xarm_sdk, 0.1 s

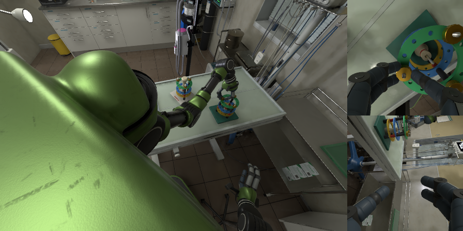R 408 -72 197, 90 40 -17, 16 7 99, 49, tips 0 -34 145, 12 33 146, -12 33 146. L 691 295 168, 0 1 -100, 34 -94 -1, 15, tips 0 17 145, 12 -15 146, -12 -16 146. Base. Head 52 57. Camera 76 56 812, 34 43 -84, 79 -62 0
right.set_servo_cartesian([407.9, -72.0, 197.4, 99.8, -0.3, 114.2])
right.set_gripper_position(332)
right.move_thumb(0.0, -33.6, 145.2)
right.move_index(11.5, 32.8, 146.4)
right.move_middle(-11.5, 32.8, 146.4)
left.set_servo_cartesian([691.5, 294.7, 168.2, -179.3, -0.4, 20.2])
left.set_gripper_position(101)
left.move_thumb(0.0, 16.8, 145.0)
left.move_index(11.5, -14.7, 146.5)
left.move_middle(-11.5, -15.9, 146.3)
base.move(0.0, 0.0, 0.0)
head.move(51.9, 56.6)

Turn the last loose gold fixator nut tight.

right.move_thumb(0.0, -33.8, 145.2)
right.move_index(11.5, 33.1, 146.4)
right.move_middle(-11.5, 33.1, 146.4)
left.set_servo_cartesian([691.3, 294.8, 169.2, -179.6, 0.0, 5.7])
left.set_gripper_position(97)
left.move_thumb(0.0, 17.8, 145.0)
left.move_index(11.5, -15.8, 146.5)
left.move_middle(-11.5, -16.9, 146.3)
base.move(0.2, 0.1, 0.0)
